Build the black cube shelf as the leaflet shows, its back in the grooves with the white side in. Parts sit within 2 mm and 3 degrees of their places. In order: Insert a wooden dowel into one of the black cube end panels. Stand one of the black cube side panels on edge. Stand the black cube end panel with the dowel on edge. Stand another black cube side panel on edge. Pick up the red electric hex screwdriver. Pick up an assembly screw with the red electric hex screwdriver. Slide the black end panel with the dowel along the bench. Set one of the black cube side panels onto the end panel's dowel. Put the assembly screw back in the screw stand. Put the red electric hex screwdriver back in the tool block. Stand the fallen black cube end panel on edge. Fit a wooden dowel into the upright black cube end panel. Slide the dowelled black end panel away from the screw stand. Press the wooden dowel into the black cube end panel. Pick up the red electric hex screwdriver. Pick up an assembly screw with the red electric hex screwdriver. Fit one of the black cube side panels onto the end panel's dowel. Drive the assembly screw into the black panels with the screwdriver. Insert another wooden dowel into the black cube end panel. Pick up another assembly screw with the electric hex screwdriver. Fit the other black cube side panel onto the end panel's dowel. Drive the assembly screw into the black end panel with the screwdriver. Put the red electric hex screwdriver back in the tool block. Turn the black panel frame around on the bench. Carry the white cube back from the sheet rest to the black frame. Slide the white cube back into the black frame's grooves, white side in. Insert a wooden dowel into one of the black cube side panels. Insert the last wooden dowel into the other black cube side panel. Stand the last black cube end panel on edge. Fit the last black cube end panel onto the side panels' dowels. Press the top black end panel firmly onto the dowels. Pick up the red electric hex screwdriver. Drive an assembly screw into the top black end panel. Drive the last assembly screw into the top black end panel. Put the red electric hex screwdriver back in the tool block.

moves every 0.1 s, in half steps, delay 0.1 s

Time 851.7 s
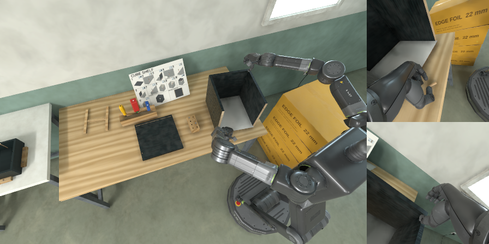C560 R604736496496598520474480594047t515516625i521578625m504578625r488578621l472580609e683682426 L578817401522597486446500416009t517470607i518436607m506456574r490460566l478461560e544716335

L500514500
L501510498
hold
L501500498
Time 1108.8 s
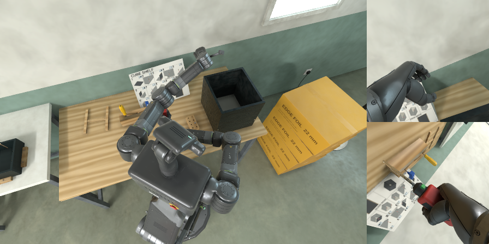C560 R468758425509508599401514508000t519538619i520551621m506531598r490535607l476547599e562734353 L532718497520589541533534412048t515484625i521422626m504422625r488422622l473419610e473709409

B545463471
B546461469
B542464472
L487492494500500500500 B536470476
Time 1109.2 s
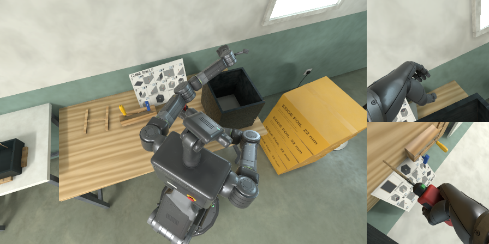C560 R502759435517509598402513516000t519538619i520551621m506531598r490535607l476547599e587734355 L572719502522589540525534409048t515484625i521422626m504422625r488422622l473419610e503708418

B526479483
B513490491
hold
hold
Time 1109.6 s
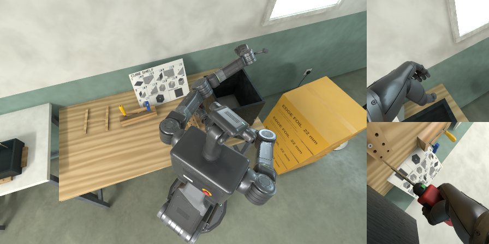C560 R522758439522509597403513521000t519538619i520551621m506531598r490535607l476547599e603734356 L596719503524589538520534408048t515484625i521422626m504422625r488422622l473419610e521709423

hold
hold
hold
hold
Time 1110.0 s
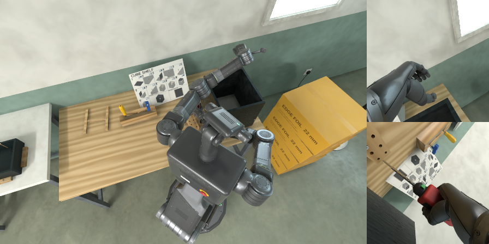C560 R519758439522508597403513520000t519538619i520551621m506531598r490535607l476547599e602734356 L593718502524589538521534408048t515484625i521422626m504422625r488422622l473419610e521708423

hold
hold
hold
hold
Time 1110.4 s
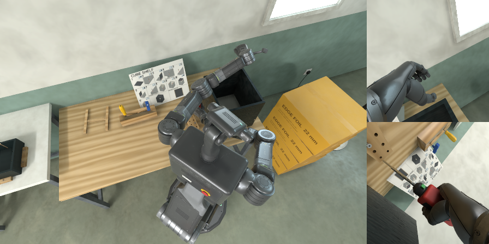C560 R521759440522509597403513521000t519538619i520551621m506531598r490535607l476547599e603734356 L595719503524589538520534408048t515484625i521422626m504422625r488422622l473419610e522708423

hold
hold
hold
hold
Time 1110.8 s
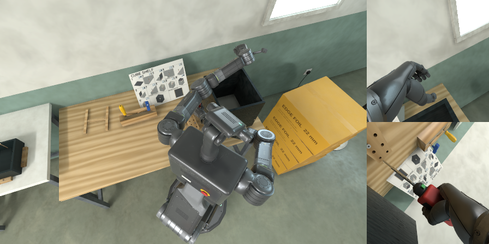C560 R520759439522509597403513521000t519538619i520551621m506531598r490535607l476547599e603734356 L594719503524589538521534408048t515484625i521422626m504422625r488422622l473419610e522708423

hold
R500498497
R498508496
R497518497e492530488
R495528496e488548480
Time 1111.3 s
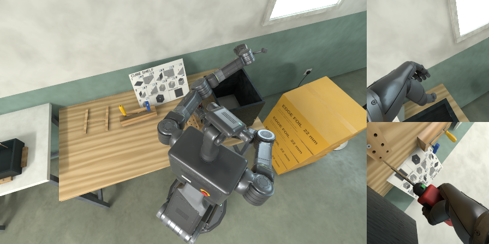C560 R520759440522509597403513521000t519538619i520551621m506531598r490535607l476547599e602735356 L594719503524589538521534408048t515484625i521422626m504422625r488422622l473419610e522708423

R495532496e484556475
R497532495e486548476
R498526496e488538480
R500518497e493528484
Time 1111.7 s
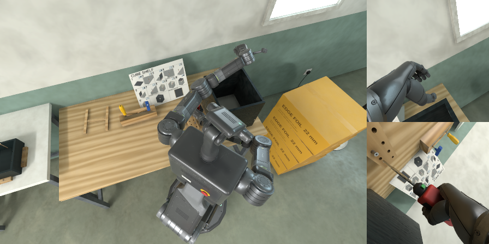C560 R519766439522509597403513521000t519538619i520551621m506531598r490535607l476547599e600745352 L594719503524589538521534408048t515484625i521422626m504422625r488422622l473419610e522708423

R500512497e493522487
R500504497
hold
hold
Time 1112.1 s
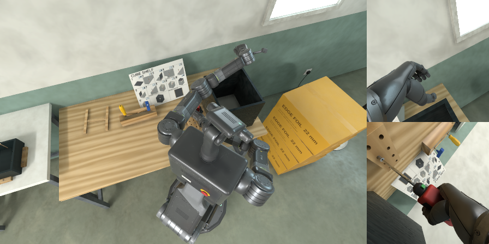C560 R519769439522509597403513521000t519538619i520551621m506531598r490535607l476547599e598749349 L594719503524589538521534408048t515484625i521422626m504422625r488422622l473419610e522708423

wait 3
R503496497
R504496495
hold
hold
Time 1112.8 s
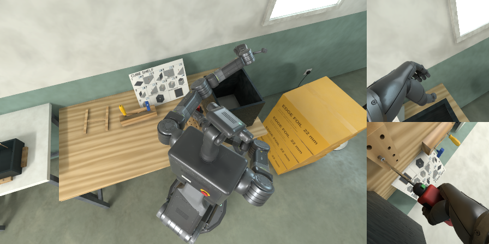C560 R520769439522509597403513521000t519538619i520551621m506531598r490535607l476547599e599749348 L594719503524589538521534408048t515484625i521422626m504422625r488422622l473419610e522708423

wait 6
R498498499
R496500499e492512494
R496500499e489518491
R497500497e490518490
Re495508496
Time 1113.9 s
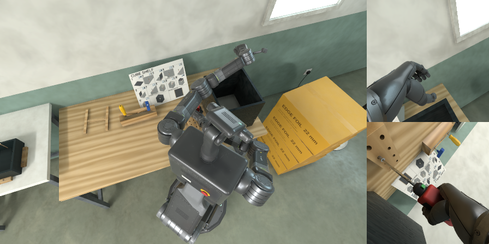C560 R519769440522509597403513521000t519538619i520551621m506531598r490535607l476547599e598751347 L594719503524589538521534408048t515484625i521422626m504422625r488422622l473419610e522708423

hold
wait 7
R500498497
Re495510493
R500500497
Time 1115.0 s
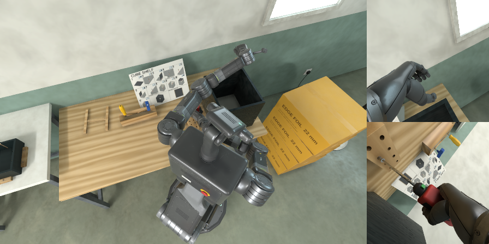C560 R519769440522508597403513521000t519538619i520551621m506531598r490535607l476547599e597753347 L594719503524589538521534408048t515484625i521422626m504422625r488422622l473419610e522708423

R500502497e493516489
R500502497
R500502497
R501504498
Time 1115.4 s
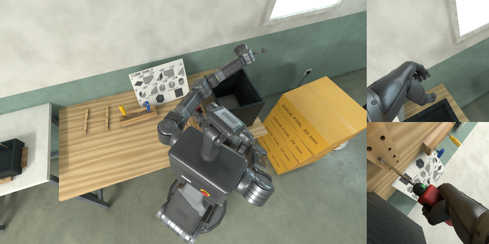C560 R519770440522509597403513521000t519538619i520551621m506531598r490535607l476547599e596755345 L594719503524589538520534408048t515484625i521422626m504422625r488422622l473419610e522708423

hold
hold
R501502496
hold
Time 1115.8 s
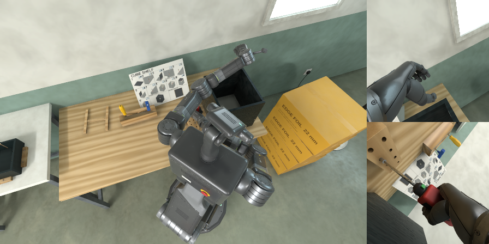C560 R519771440522509597403513520000t519538619i520551621m506531598r490535607l476547599e596755345 L594719503524589538521534408048t515484625i521422626m504422625r488422622l473419610e522708423

hold
hold
hold
hold
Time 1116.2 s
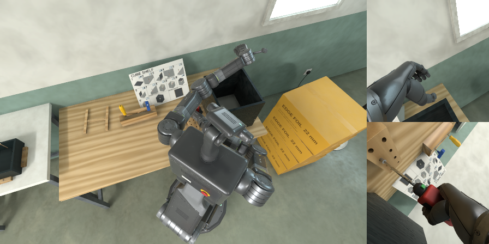C560 R519771440522509597403513520000t519538619i520551621m506531598r490535607l476547599e596755345 L594719502524589538520534408048t515484625i521422626m504422625r488422622l473419610e522708423

hold
hold
hold
hold
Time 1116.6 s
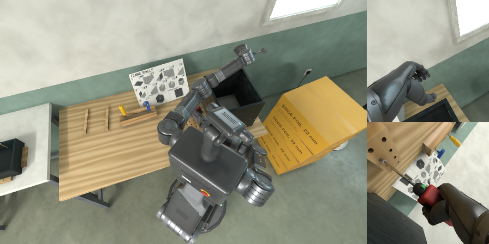C560 R519771440522509597403513520000t519538619i520551621m506531598r490535607l476547599e596755345 L594719503524589538521534408048t515484625i521422626m504422625r488422622l473419610e522708423

hold
hold
hold
hold
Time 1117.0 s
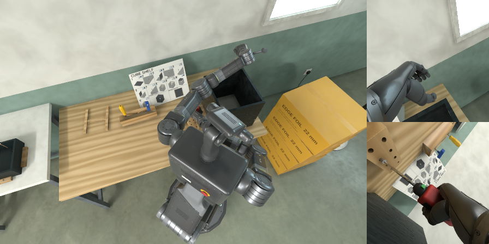C560 R519771440522509597403513520000t519538619i520551621m506531598r490535607l476547599e596755345 L594719503524589538521534408048t515484625i521422626m504422625r488422622l473419610e522708423

hold
hold
hold
hold
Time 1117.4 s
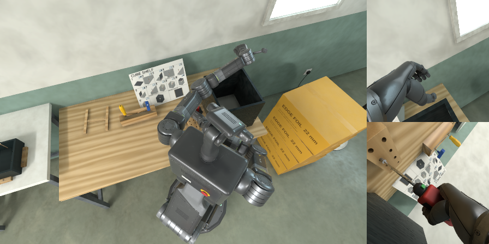C560 R519771440522509597403513520000t519538619i520551621m506531598r490535607l476547599e596755345 L594719503524589538521534408048t515484625i521422626m504422625r488422622l473419610e522708423

hold
hold
hold
hold
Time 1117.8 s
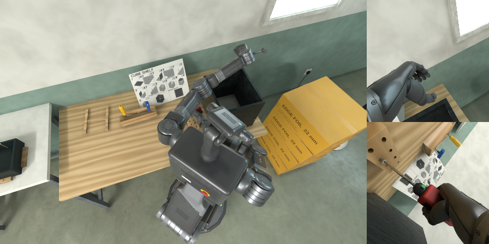C560 R519771440522509597403513520000t519538619i520551621m506531598r490535607l476547599e596755345 L594719503524589538521534408048t515484625i521422626m504422625r488422622l473419610e522708423

hold
hold
hold
hold
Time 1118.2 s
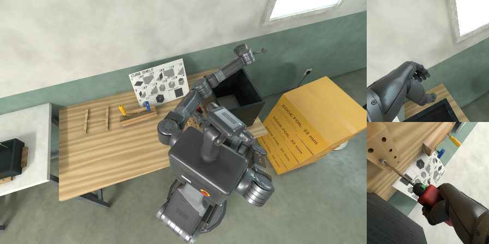C560 R519771440522509597403513520000t519538619i520551621m506531598r490535607l476547599e596755345 L594719503524589538521534408048t515484625i521422626m504422625r488422622l473419610e522708423

hold
hold
hold
hold
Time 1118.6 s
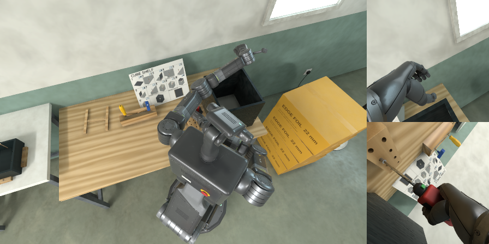C560 R519771440522509597403513520000t519538619i520551621m506531598r490535607l476547599e596755345 L594719503524589538521534408048t515484625i521422626m504422625r488422622l473419610e522708423

hold
hold
hold
hold
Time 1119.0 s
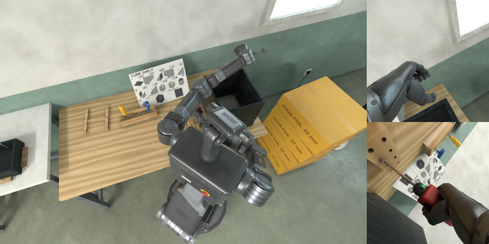C560 R519771440522509597403513520000t519538619i520551621m506531598r490535607l476547599e596755345 L594719503524589538521534408048t515484625i521422626m504422625r488422622l473419610e522708423

hold
hold
hold
hold
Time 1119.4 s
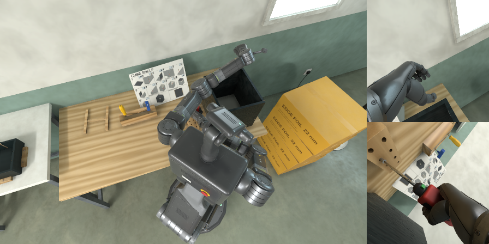C560 R519771440522509597403513520000t519538619i520551621m506531598r490535607l476547599e596755345 L594719503524589538521534408048t515484625i521422626m504422625r488422622l473419610e522708423

hold
R500488497
R500476497
R500456497
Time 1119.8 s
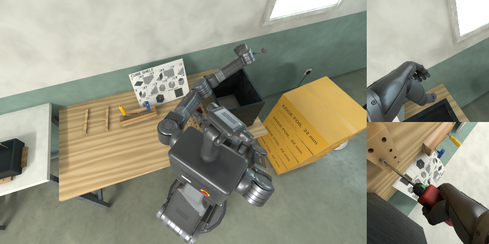C560 R519771440522509597403513520000t519538619i520551621m506531598r490535607l476547599e596755345 L594719503524589538521534408048t515484625i521422626m504422625r488422622l473419610e522708423

R500444497
R501438498
R500440497
R500446497
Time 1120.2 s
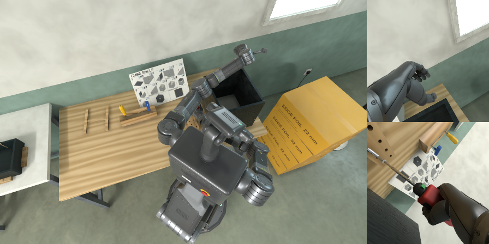C560 R519763440522509597403513521000t519538619i520551621m506531598r490535607l476547599e598751348 L594719503524589538520534408048t515484625i521422626m504422625r488422622l473419610e522708423

R500456497
R501470498
hold
R501494496
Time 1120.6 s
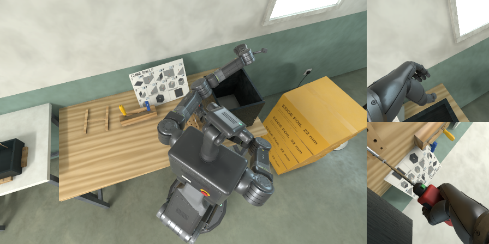C560 R519754440522509597403513521000t519538619i520551621m506531598r490535607l476547599e599746351 L594719503524589538521534408048t515484625i521422626m504422625r488422622l473419610e522708423

hold
hold
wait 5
R500492477496502502500
R504486454493506505500
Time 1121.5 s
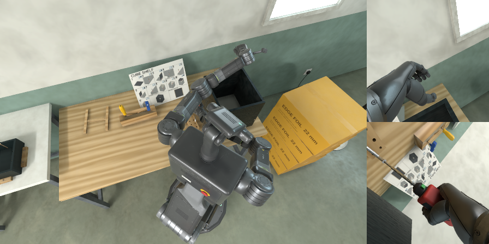C560 R519753440522509597403513521000t519538619i520551621m506531598r490535607l476547599e600746351 L594719503524589538521534408048t515484625i521422626m504422625r488422622l473419610e522708423

R505482427491510508500
R510484411488514511500e512520479
R514492403484518513500
R520504405480522515500
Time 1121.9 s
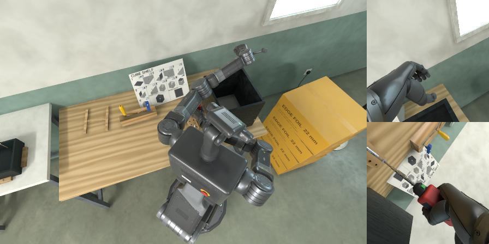C560 R520751426528516595404509526000t519538619i520551621m506531598r490535607l476547599e602749348 L594719503524589538520534408048t515484625i521422626m504422625r488422622l473419610e522708423

R525514418479524516500
R531518430479526519500
R536522442479526519500
R539524452479526519500
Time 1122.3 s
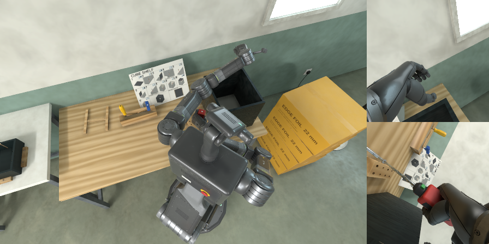C560 R525754412537530588408504538000t519538619i520551621m506531598r490535607l476547599e601756341 L594719503524589538521534408048t515484625i521422626m504422625r488422622l473419610e522708423

R540526457479526519500
R541528461482526519500
R544528464482526519500
R545528467482526519500e506522464
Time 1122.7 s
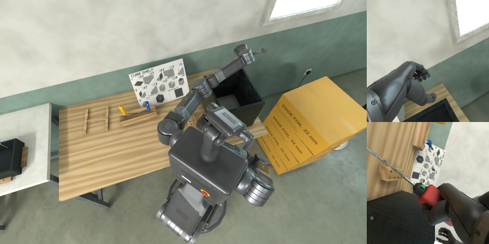C560 R533760403546546576415498553000t519538619i520551621m506531598r490535607l476547599e601763334 L594719503524589538520534408048t515484625i521422626m504422625r488422622l473419610e522708423

R546528468482528519500e508518465
R548528469482528519500
R552530470482526519500
R554530471484526520500
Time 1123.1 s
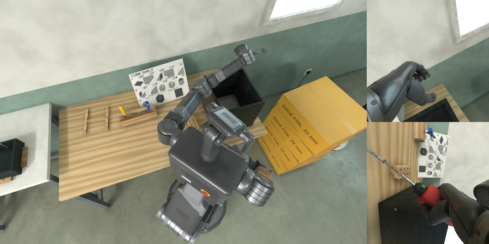C560 R542767397552560561426495567000t519538619i520551621m506531598r490535607l476547599e602767326 L594719503524589538520534408048t515484625i521422626m504422625r488422622l473419610e522708423

R553530473484526520500
R554530474484528520500
R557532474484528520500
R557532474486528520500
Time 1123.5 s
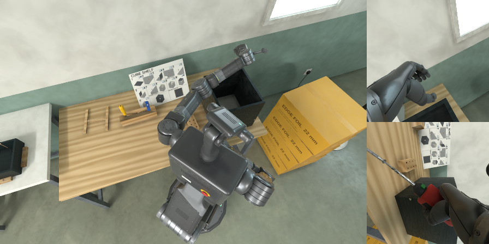C560 R554775391552574542442494581000t519538619i520551621m506531598r490535607l476547599e605770317 L594719502524589538520534408048t515484625i521422626m504422625r488422622l473419610e522708423

R559532475486528520500
R557532474485528519500
R556530476485526519500e521500461
R556528476486526520500e521498461
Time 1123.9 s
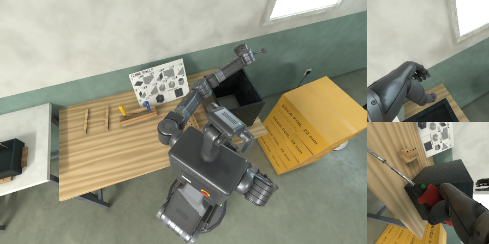C560 R565782386548584526459496591000t519538619i520551621m506531598r490535607l476547599e608772307 L594719502524589538520534408048t515484625i521422626m504422625r488422622l473419610e522708423

R556528478486528520500e521500461
R554528477486528520500
R553526479488530518500
R552524477489530520500
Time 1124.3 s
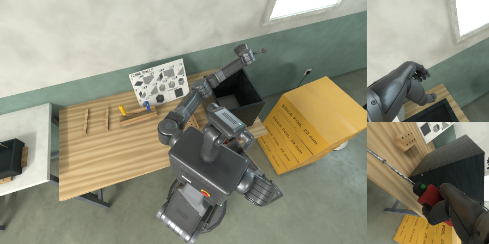C560 R576789381539591510476500597000t519538619i520551621m506531598r490535607l476547599e612772300 L594719502524589538520534408048t515484625i521422626m504422625r488422622l473419610e522708423

R552526477489530520500
R554526477489528520500
R556526478488528518500
R556524478488528518500
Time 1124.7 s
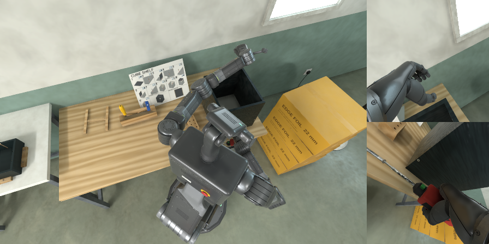C560 R585794377529596498493505600000t519538619i520551621m506531598r490535607l476547599e613772292 L594719502524589538520534408048t515484625i521422626m504422625r488422622l473419610e522708423

R553522481489528520500
R553522481491530518500
R554520484491530518500
R557520484491530518500e514490483
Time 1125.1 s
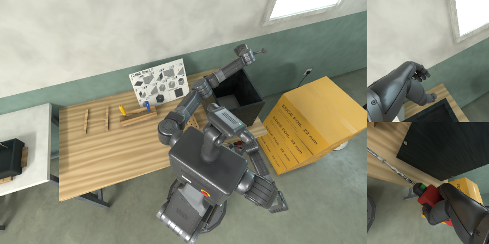C560 R595799373515598486511512599000t519538619i520551621m506531598r490535607l476547599e615771287 L594719502524589538520534408048t515484625i521422626m504422625r488422622l473419610e522708423

R557516487491530518500
R556516488491530518500
R556514491491530518500
R556514491491530518500
